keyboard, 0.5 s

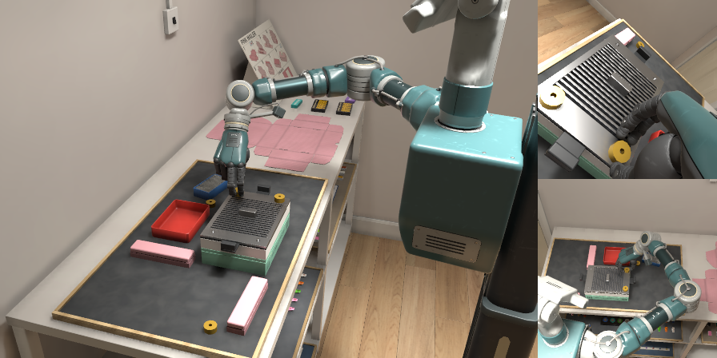R -63 628 1114, 2 100 1, -15 1 -99, 27, tips 14 25 125, 24 66 126, 6 67 126, -10 42 56, -22 42 51. Base. Camera 743, 1 48 88, 100 -2 0

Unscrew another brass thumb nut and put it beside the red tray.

> a2 r1 i1 e47 z14 thumb 1 -3 0 index 0 3 0 middle 0 3 0 ring 0 -2 7 little 0 0 6
